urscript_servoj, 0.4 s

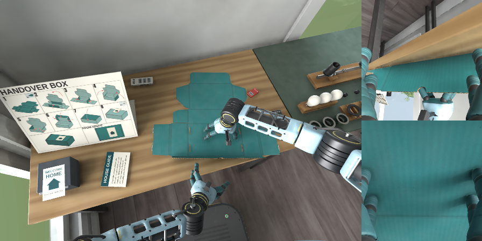R joints 49 11 -75 57 52 -73 -34, 494 -66 794, 0 0 -100, 16 99 0, 112, tips 19 -66 131, 19 66 131, -19 66 131, -19 -67 131. L joints 25 47 -93 117 -20 -43 -23, 313 34 825, 53 -48 -70, 68 74 0, 112, tips 19 66 131, 19 -66 131, -19 -66 131, -19 67 130. Torso joints 804. Base. Camera 221 182 1607, 41 -10 -91, -19 -98 2
servoj([0.8515, 0.1845, -1.3069, 0.9939, 0.9114, -1.2766, -0.5929]) # right
rq_move(0) # right
set_thumb([0.019, -0.066, 0.131]) # right
set_index([0.019, 0.066, 0.131]) # right
set_middle([-0.019, 0.066, 0.131]) # right
set_ring([-0.019, -0.067, 0.131]) # right
servoj([0.4442, 0.8150, -1.6313, 2.0393, -0.3453, -0.7461, -0.3971]) # left
rq_move(0) # left
set_thumb([0.019, 0.066, 0.131]) # left
set_index([0.019, -0.066, 0.131]) # left
set_middle([-0.019, -0.066, 0.131]) # left
set_ring([-0.019, 0.067, 0.130]) # left
set_torso([0.804])
set_base([0.000, 0.000, 0.0000])

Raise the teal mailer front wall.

servoj([0.8376, 0.1976, -1.3441, 1.0310, 0.9086, -1.2620, -0.7272]) # right
rq_move(14) # right
set_thumb([0.019, -0.063, 0.133]) # right
set_index([0.019, 0.068, 0.130]) # right
set_middle([-0.019, 0.067, 0.130]) # right
set_ring([-0.019, -0.063, 0.133]) # right
servoj([0.1929, 0.7440, -1.6006, 2.1310, -0.6492, -1.0556, -0.2285]) # left
set_ring([-0.019, 0.066, 0.131]) # left
set_torso([0.803])
set_base([0.000, 0.000, 0.0004])
